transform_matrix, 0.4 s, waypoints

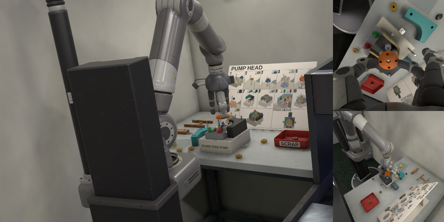R 570 -20 134, -1 -1 -100, 89 45 -1, 47, tips 0 -37 159, 30 97 176, 0 34 161, -30 95 176. Camera -987 -661 597, 84 48 -24, 46 -87 -16
matrix: -0.451 0.893 -0.006 0.570 0.893 0.451 -0.007 -0.020 -0.003 -0.008 -1.000 0.134; gripper: 0.047; thumb: 0.000 -0.037 0.159; index: 0.030 0.097 0.176; middle: 0.000 0.034 0.161; ring: -0.030 0.095 0.176

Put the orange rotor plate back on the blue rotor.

matrix: -0.451 0.892 -0.002 0.571 0.892 0.451 -0.001 -0.018 0.000 -0.002 -1.000 0.123; gripper: 0.032; thumb: 0.000 -0.031 0.156; index: 0.030 0.096 0.176; middle: 0.000 0.025 0.158
